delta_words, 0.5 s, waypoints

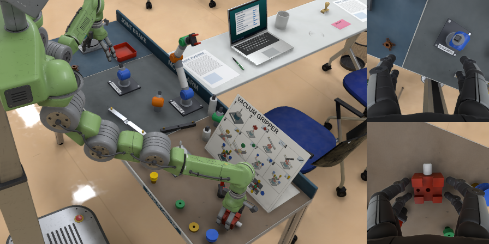R 279 1376 917, -1 100 0, -58 -1 -81, 74, tips 18 -45 147, 18 45 147, -18 45 147, -18 -45 147. L -313 1214 1698, 2 100 1, 88 -1 -48, 126, tips 18 74 147, 18 -74 147, -18 -74 147, -18 74 147. Base. Camera 1400, 5 70 72, 100 -7 0

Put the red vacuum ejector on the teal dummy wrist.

R down 1 cw 1 close 21t500512500i500488500m500488500r500512500 L left 1 away 1 tipaway 0 B499500500
